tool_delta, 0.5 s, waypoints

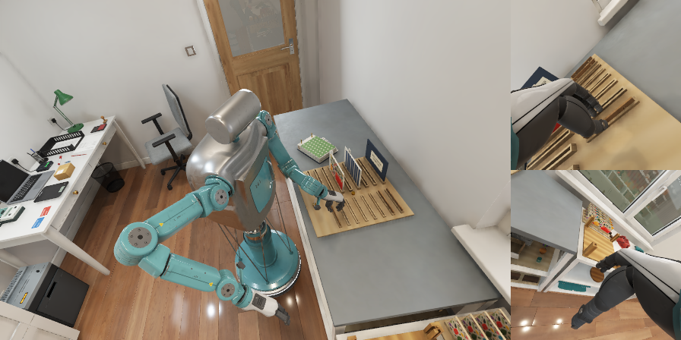R -136 913 266, 0 100 0, 93 0 -38, 96, tips 15 -12 123, 21 106 124, 4 106 125. L 182 1019 726, 0 100 0, -99 0 -14, 18, tips 15 -30 124, 21 -63 125, 4 -64 125. Base. Camera 1076, -14 68 72, 98 20 0

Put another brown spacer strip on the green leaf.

R500500500 L500500516500500500490t500495500i500504500m500505500 B500500500
